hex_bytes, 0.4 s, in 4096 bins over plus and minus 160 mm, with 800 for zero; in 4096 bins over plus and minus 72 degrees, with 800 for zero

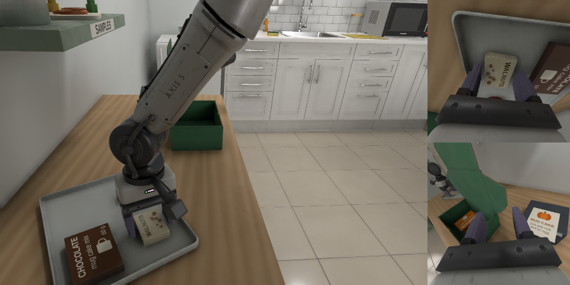R -72 233 1017, -70 14 -70, -71 0 70, 50. L -111 373 387, 0 100 0, -87 0 -49, 62. Base. Camera 402, 1 47 88, 100 -3 0

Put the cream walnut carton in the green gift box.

8008008008008008007827FF7FE874800800800584800800800
